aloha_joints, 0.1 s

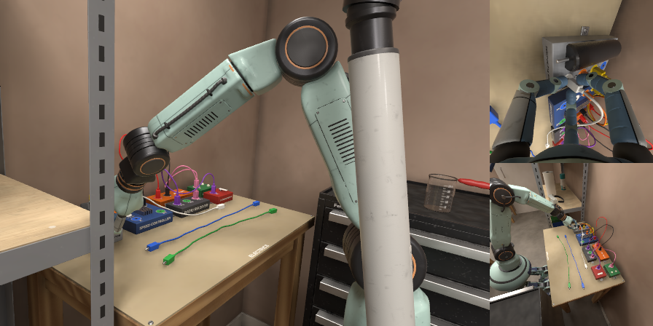R joints -24 10 111 -65 28 101, 543 142 51, 63 -11 -77, 68 -39 62, 18, tips 0 -15 145, 17 8 146, -16 9 146. Torso joints 127. Base. Camera -112 595 356, 53 -83 -19, -83 -55 8
[-0.417, 0.173, 1.930, -1.126, 0.480, 1.762, 0.13, 0.000, -0.015, 0.145, 0.017, 0.008, 0.146, -0.016, 0.009, 0.146, 0.127, 0.000, 0.000, 0.000]

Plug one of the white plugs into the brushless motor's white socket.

[-0.374, 0.181, 1.790, -0.628, 0.580, 1.243, 0.17, 0.000, -0.019, 0.146, 0.017, 0.010, 0.146, -0.017, 0.010, 0.146, 0.127, 0.000, 0.000, 0.000]
